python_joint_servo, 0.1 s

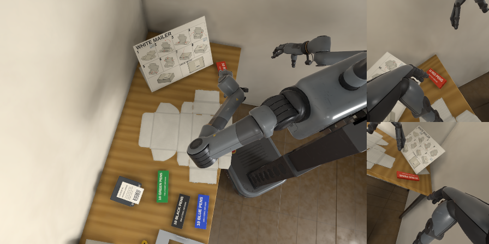R joints -6 71 -41 139 18 -47 40, 388 -177 167, -1 0 -100, 86 51 -1, 96, tips 17 -13 122, 29 106 123, 6 107 125, -18 107 121. L joints -7 73 -41 139 18 -45 41, 386 181 167, -1 -1 -100, -87 50 0, 96, tips 17 13 122, 29 -106 123, 6 -107 125, -18 -107 121. Torso joints 803. Base. Camera -72 630 1309, 30 -13 -94, -42 -91 -1
right.servo_j([-0.100, 1.246, -0.724, 2.428, 0.313, -0.818, 0.706])
right.gripper.move(0.096)
right.move_thumb(0.017, -0.013, 0.122)
right.move_index(0.029, 0.106, 0.123)
right.move_middle(0.006, 0.107, 0.125)
right.move_ring(-0.018, 0.107, 0.121)
left.servo_j([-0.116, 1.275, -0.712, 2.429, 0.319, -0.786, 0.722])
left.gripper.move(0.096)
left.move_thumb(0.017, 0.013, 0.122)
left.move_index(0.029, -0.106, 0.123)
left.move_middle(0.006, -0.107, 0.125)
left.move_ring(-0.018, -0.107, 0.121)
torso.move(0.803)
base.move(0.000, 0.000, 0.000)

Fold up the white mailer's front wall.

right.servo_j([-0.101, 1.247, -0.724, 2.429, 0.312, -0.818, 0.707])
right.move_index(0.029, 0.106, 0.124)
left.servo_j([-0.120, 1.275, -0.712, 2.430, 0.316, -0.784, 0.723])
base.move(0.000, 0.000, 0.115)
